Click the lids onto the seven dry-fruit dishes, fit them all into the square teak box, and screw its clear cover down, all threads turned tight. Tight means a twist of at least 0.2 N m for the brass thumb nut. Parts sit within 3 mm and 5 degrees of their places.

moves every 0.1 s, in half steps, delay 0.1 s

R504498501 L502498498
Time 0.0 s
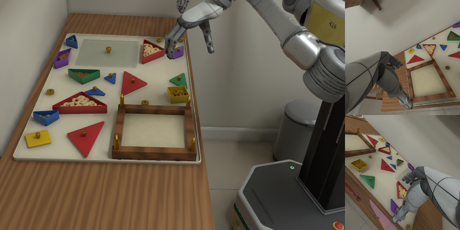C535 R530641636500600500405500470103t509490633i525612635m507613635r489613631e598594719 L518624506500600500595500530103t509510633i525388635m506387635r489387631e598608452

Ri499500500m500498500
Ri497500500m499479498r500489501
R506498503i494500500m498453484r499455493
Ri493500499m500441458r499437468
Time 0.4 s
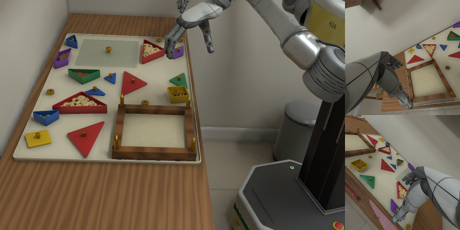C535 R530641636500600500405500470100t509490633i523612635m506600635r489606632e598596719 L518624506500600500595500530103t509510633i525388635m506387635r489387631e598608452

Rm501457454r500446443
Rm502482466r501474449
Rm501496486r501494475
Rm500499493r501499493
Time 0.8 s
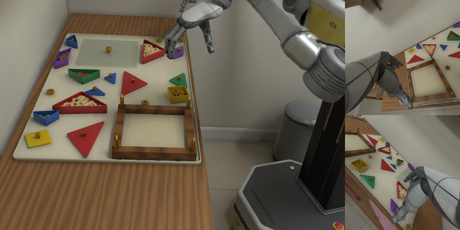C535 R530641636500600500405500470073t509490633i517612634m506547586r488543576e599594719 L518624506500600500595500530103t509510633i525388635m506387635r489387631e598608452

Rm500500495r501501497
Rt500503501i499495502 L507498497
R503498505500504500500t501506501i499490502r500501498 L516498488
R499498508500512500500t502509500i500487501 L528498478
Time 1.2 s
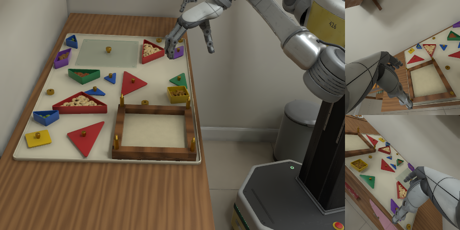C535 R530641636500600500404500471071t509491633i516610635m507547580r490544572e599594719 L519624506500600500595500530103t509510633i525388635m507387635r489387631e599608452

R496498512500520502500t502511500i500488500 L547500461
R493498515502526502500t502510500i500491500 L564498446
R493496519502532500500t502510500i500491500 L578496434
R491498521500536500500t502510500i500490500 L584498431
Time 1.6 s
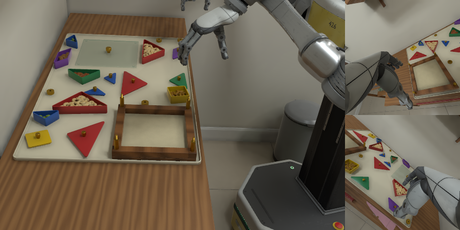C535 R528641639500600500401500486051t511504634i516595636m507547580r489544571e595599720 L529624496500600500595500530103t509510633i525388635m507387635r489387631e608609445

R490500523502536500500t502510500i500490500 L585498429
R489498520502536500500t502511500i500490500 L585498429
R489498520502538500500t502510500i500490500 L585498429
R489498520502538500500t501509500i500489499 L585498429e621484467
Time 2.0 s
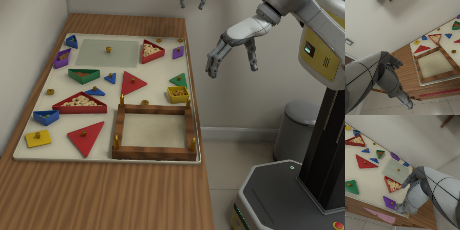C535 R525641644500600499401500514032t513517634i516582636m507547580r489544571e589605719 L547624481500600500595500530103t509510633i525388635m507387635r489387631e629609433

R489498520502536500500t501507500i500494499 L585500429e629476477
R488498522502536500500t501507500i500494500 L584504431500500500500
R486502522502538500500t499500500i500497500e466510482 L584510431
R487506520502538500500t501513497i502483496m500500498r500500498e470506485 L582516430
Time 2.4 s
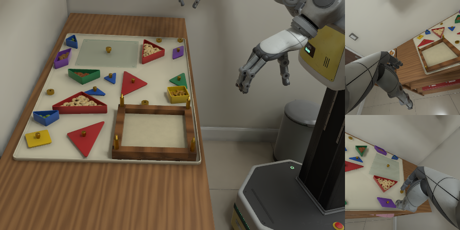C535 R522641648500600500409500541018t515526634i516574635m507547580r489544571e582609716 L566625466499600500596501530103t509510633i525388635m507387635r489387631e658604428

R489514520502536500500t500500501i500499500m500500501r500499500e476500486 L580528434
R486526522502536500500t500503501i499502501m500500501e478500486 L575542439
R486544522500536500500t500509498i500494498m500500499r500500499e482504489 L561554451
R487560520500532500500t500501500i499503501m500500499r500501500e485506491 L542562468
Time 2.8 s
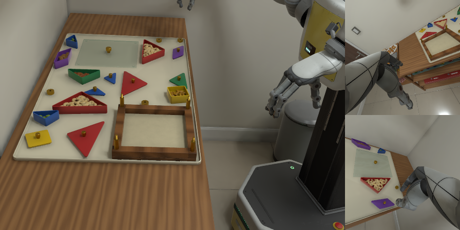C535 R519645653500600500423500564013t515529634i517570635m507547581r489543571e577608713 L582633452500600500595500530103t509510633i525388635m506387635r489387631e691590436

R489568516502526500500m500499500e485518493 L521556481
R494570511502520500500m500500501r500500501 L509540493
R497568508500514500500i500503500 L504520499
R499564506500510502500
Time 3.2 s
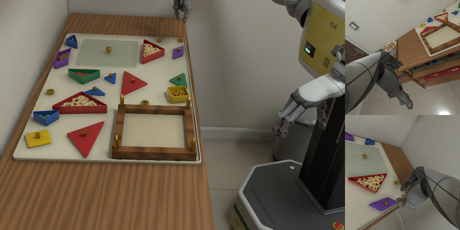C535 R517661656500600500437500577012t515530634i516571636m507547580r489544571e574612712 L586644448500600500595500530103t509510633i525388635m506387635r489387631e699583443

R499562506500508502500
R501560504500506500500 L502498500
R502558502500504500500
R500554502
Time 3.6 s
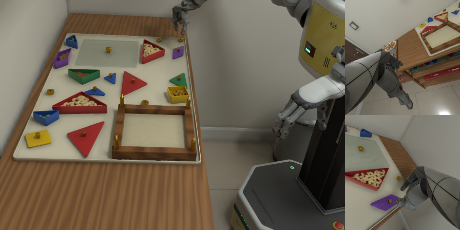C535 R516675657500600500441500581013t515530634i517572635m507547580r489544571e573618712 L586644448500600500595500530103t509510633i525388635m506387635r489387631e699583443

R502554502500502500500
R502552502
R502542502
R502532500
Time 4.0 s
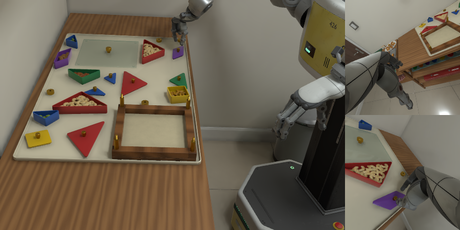C535 R516687657500600500442500581013t515530634i517572635m507547580r489544571e572623711 L586644448500600500595500530103t509510633i525388635m506387635r489387631e699583443

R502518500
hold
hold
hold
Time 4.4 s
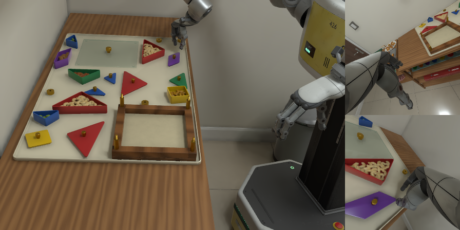C535 R516690657500600500442500581013t515530634i517572635m507547580r489544571e572625711 L586644448500600500595500530103t509510633i525388635m506387635r489387631e699583443

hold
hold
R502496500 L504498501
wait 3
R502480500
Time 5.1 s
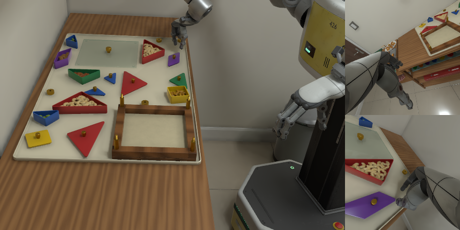C535 R516690657500600500442500581013t515530634i517572635m507547580r489544571e572625711 L586644448500600500595500530103t509510633i525388635m506387635r489387631e699583443

R502462498
R500456486500504500500
R495460469500506500500e468498474
R487474443500510500500e443496452 Le498500498
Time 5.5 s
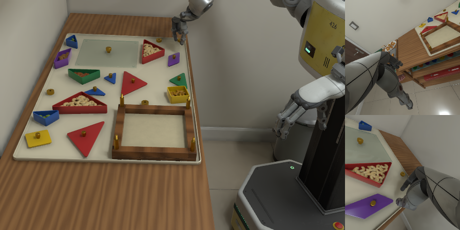C535 R516684656500600500443500582013t515530634i517572635m507547580r489544571e571623711 L586644448500600500595500530103t509510633i525388635m506387635r489387631e699583443

R482496426500512500500e428496433
R484520435500510500500e435502437
R491538456500508500500e455500452 Le499506496
R497540479e473494469
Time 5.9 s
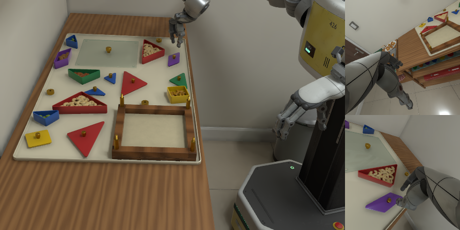C535 R512683642500600500449500586013t515530634i517572635m507547580r489544571e558623699 L586644448500600500595500530103t509510633i525388635m506387635r489387631e699583443

R501530494e488494486 Le497506495
R502516500e495496493
hold
hold
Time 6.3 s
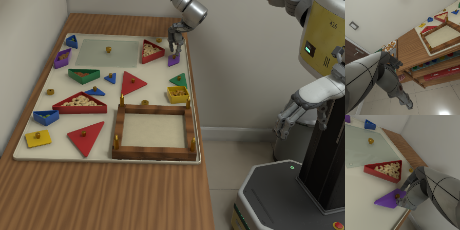C535 R512690639500600500451500587013t515530634i517572635m507547580r489544571e555621695 L586644448500600500595500530103t509510633i525388635m506387635r489387631e699583443

hold
R502510502
R502520502t501502500i500499500
R500524502t501506500i500496500
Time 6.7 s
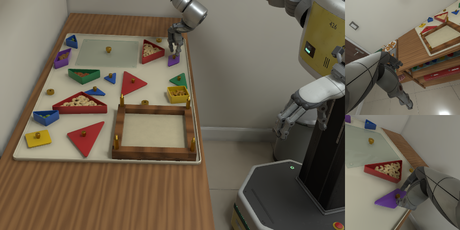C535 R512690639500600500451500587013t515530634i517572635m507547580r489544571e555622695 L586644448500600500595500530103t509510633i525388635m506387635r489387631e699584443

R500520502
R502510500t501505500i500496500
Rt501504500i500495500
Rt500504500i500495500
